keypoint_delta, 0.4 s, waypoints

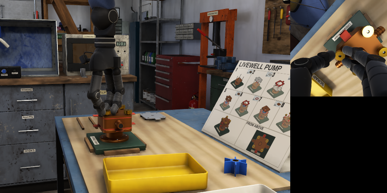R -115 196 977, 0 100 0, 49 0 87, 15, tips 0 -19 177, 15 18 178, -15 19 178. Base. Camera 331, 0 16 99, 100 -1 0

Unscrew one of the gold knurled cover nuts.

R501500500517499510483499489t500508498i500497498m500496499 B500500500
